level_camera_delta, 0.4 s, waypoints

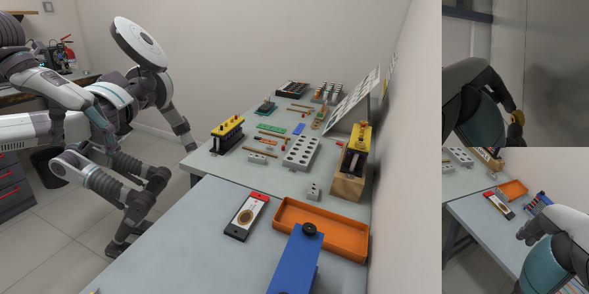R -299 275 498, 0 100 0, 98 0 -19, 119, tips 21 -14 152, 30 130 154, 6 130 155. L -11 1260 1593, -27 71 65, -92 0 -40, 8, tips 24 -36 133, 27 -75 135, 9 -54 83. Base. Camera 1296, 1 49 87, 100 -2 0

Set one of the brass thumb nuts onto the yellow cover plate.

R500500500t500500500i500500500 L500462500500500500492t501492496i502508497m500499496 B500500500
